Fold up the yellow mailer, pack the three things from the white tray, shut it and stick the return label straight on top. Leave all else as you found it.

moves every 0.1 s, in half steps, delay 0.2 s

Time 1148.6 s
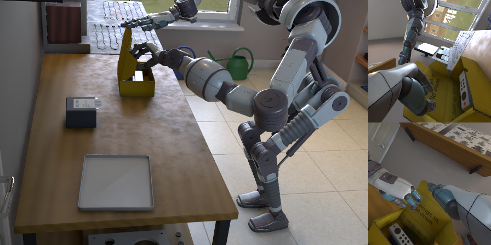C528 R476663740460589478422454458037t572628592i537680616m506690626e528610878 L464679712422559520523558422023t521464653i530421654m506420654e591670600

R516520502499500502500i500495506
R518524503499500504500
R518526503499500504500i501495506
R519530501499500504500i501494507
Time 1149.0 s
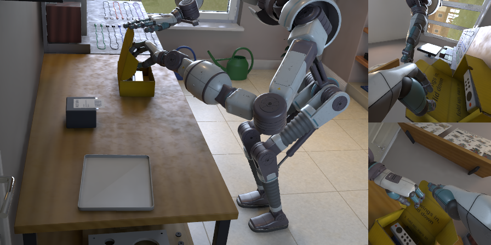C528 R479666740456586475424450459037t572628592i537680616m506690625e529614879 L463678712420557520522559422023t521464653i530421654m506420654e592672601

R517530500499500504500 Lm499500501
R513526500499500504500i500493508
R504518500i500492509m500499501e497500497
Re496494494
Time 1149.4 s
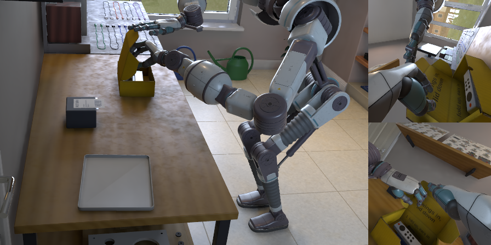C528 R482669740451583473427444461036t572628592i538679617m506690625e530619880 L463678712420557520522559422022t521464653i530421654m506421654e592672601

Ri499492509
Ri499492508 Lm500499500
R500508500 L505506498496502492500
Ri499492508 L520514492490508481500e487428467
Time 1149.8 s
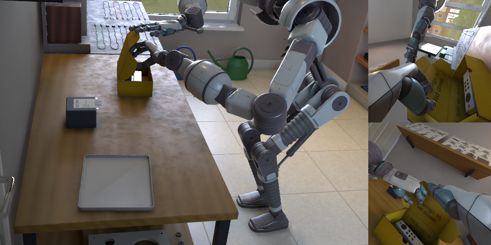C528 R482670740451583473427444461035t572628592i538678619m506689626e530619880 L463678712420557520522559422022t521464653i530421654m506421655e592672601

R496506499 L530518488486514474500i500499500m500498500e484396458
R494502498504502495500i499496505 L533520485486516469500t500501500e482390461
R494502498 L530518481485516467500t500503500i500497500m500497500e479394471
R494504498i499497504 L525516477485516467500m500498500
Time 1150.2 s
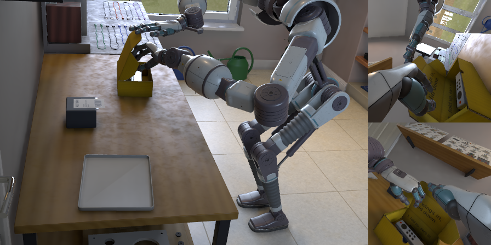C528 R482670740451583473427444461033t572628592i538674622m506689626e530619879 L469682710431570521524549416023t521464653i530421654m506419655e590656595

R492504499i500497504 L520512475485516467500t500503500i500497500m500498500
R492504499502502494500i500497503 L515510476485516467500t500503500i500497500m500498500
R492502499 L515510476485516467500i500497500m500497500
R493502497505502493500i500497503 L515510476485516467500t500504500i500496500m500496500
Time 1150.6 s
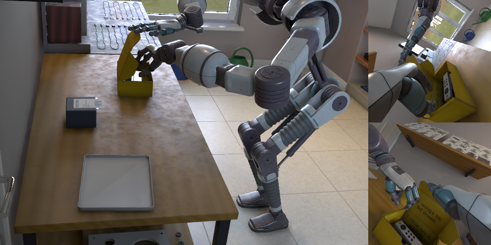C528 R481669740452583474426445461034t572628592i537677621m506689626e529618879 L474685704450585519524534409030t521467653i530417654m506417655e586641592

R492502499i500497503 L514508475485516467500t500502500m500498500e471472510
R492502499 L513508477485516467500t500504500i500496500m500496500
R492502499 L508514479485516467500t500503500i500497500
R493502497 L502522484485516467500
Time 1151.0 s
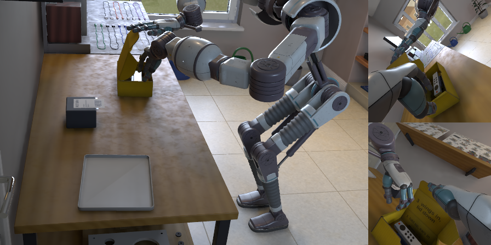C528 R480668740453584475425446461034t572628592i537677620m506689626e529617878 L478687699472595514519519404037t521470653i530413654m506413655e580636594

R493502497504502495500i501497503 L498522489487514472500
Ri501498503
hold
hold
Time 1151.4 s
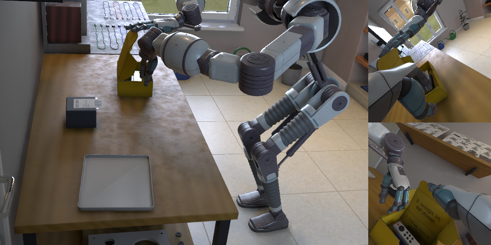C528 R479668740453585476424447462035t572628592i537677619m506689626e528616877 L479691697491599508513509401041t521473653i530411654m506411655e573635598

Ri501496504
R494512498499500504500i501496504 L497508501
R489524496491500518500i501497503 L496520500
R482530491487500529500i501497503e498556493 L497528501
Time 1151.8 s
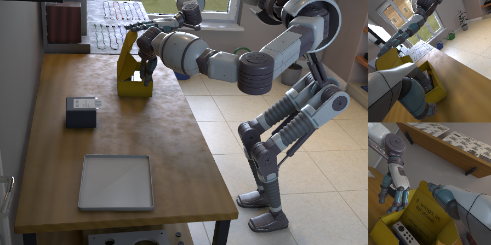C528 R479668739452584475425446462035t572628592i537677620m506689626e528617877 L480691697491599507513509401041t521473653i530411654m506411655e573635599

R479530488484500532500e496558488 L497526501
R476526485484500532500e494558483 L498520499
R472522483484500532500e494558483 L499520497
R472522483487500529500i500497503e492550482 Lm500498502
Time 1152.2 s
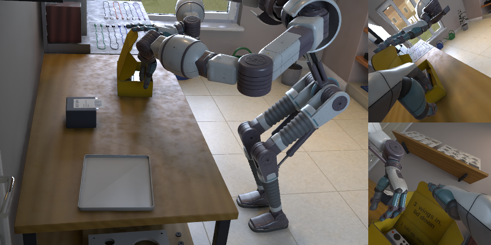C528 R474672737435568467439427470034t572628592i538676620m506689626e528629876 L479694697490599508513509401041t521473653i530411654m506412653e572637599

R477520487490500520500
R486522493496500511500 Li500499501m500497502
R491528495498500506500i500497504
R495528496
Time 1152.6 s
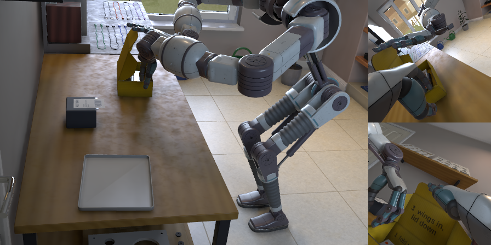C528 R470674735425554462451416477035t572628592i538677620m506691624e527637873 L479694697490599509513510401041t521473653i530411654m506412653e573637599

Lm500496503
R493516497i500496505m500497504
Rm500496504 Li501499500
Rm500496505
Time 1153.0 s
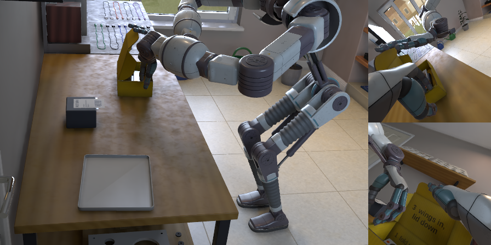C528 R470675735423551461454414478037t572628592i537678618m506692623e527639872 L479694697490599509513510401041t521473653i530411655m506412654e573637599

Ri500495506m501495505 Li501499500m501496503
Rm501496505 Lm501495503
hold
Rm501496505 Li500499500
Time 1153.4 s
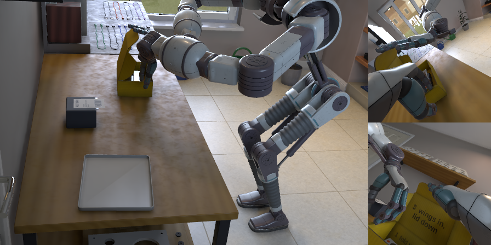C528 R470676735423551461454414478036t572628592i537678618m506690625e527639872 L479694697490599509513510401041t521473653i530411655m506412654e573637599

Ri501495506
Lm500495503
Rm500497503
R494510498i501497503m500498502 Li499500500m500494503
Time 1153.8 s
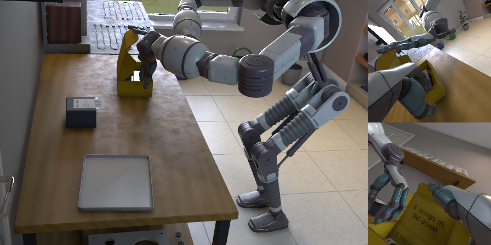C528 R470676735424552461453414478034t572628592i538677620m506688627e527639872 L479694697489599509513510401042t521473653i530410655m506411654e573637599

Ri500496504
R494514498i501497503 Lm499494503
R496528499504498495500m500499501
R500544500505498493500m500500501e499504497
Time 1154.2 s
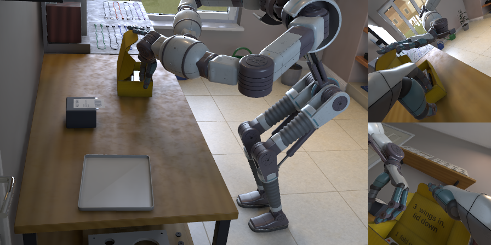C528 R470676735424552462453415478034t572628592i537676621m506688627e527640872 L479694697489599509513510401042t521473653i530410655m506411654e573637599

R503552503507498488500 Lm500494503
R505550504510500485500m501500501
R505544504510500485500i500498502m501500500 Lm500493503
R505538504507500486500 Li500501500
